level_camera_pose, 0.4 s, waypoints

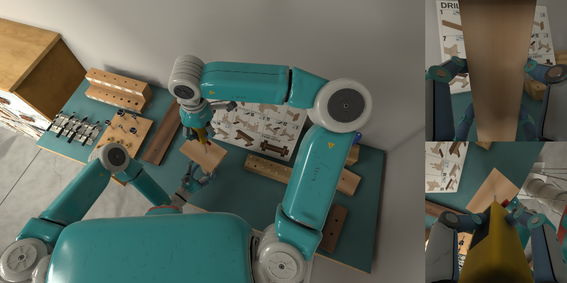R -73 600 329, 1 100 -1, -69 0 -73, 34, tips 0 -25 121, 23 0 121, 0 23 121, -24 0 121. L -85 903 339, 59 0 81, 57 -71 -42, 79, tips 0 48 123, 45 0 122, 0 -45 122, -48 0 123. Base. Camera 1025, -6 90 44, 100 7 0
R482650332501600499431500427034t500500500i500500500m500500500r500500500 L479726335559500581557429458079t500500500i500500500m500500500r500500500 B500500500

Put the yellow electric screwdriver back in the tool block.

R482643332501600499431500428020t500538470i452500451m501452450r547501452 L479726335558500581557429459064t500460487i441492461m508560461r553493474
